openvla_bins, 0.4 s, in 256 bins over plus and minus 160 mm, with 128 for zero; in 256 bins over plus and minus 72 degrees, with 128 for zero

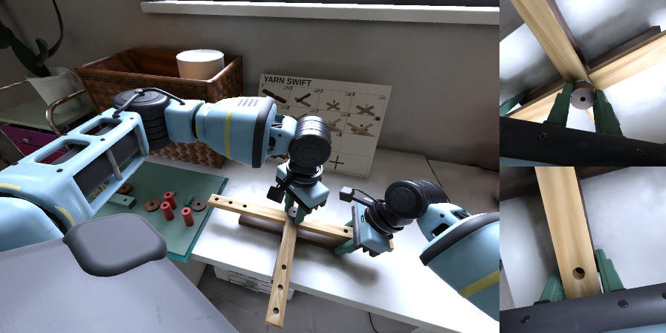R 227 190 525, -34 63 70, 30 -63 72, 35. L 108 113 508, 0 75 66, -51 -57 65, 29. Base. Head 39 41. Camera 508, 0 -75 -66

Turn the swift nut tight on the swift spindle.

128 128 128 128 128 128 60 128 128 129 128 134 133 2 128 128 128 128 128
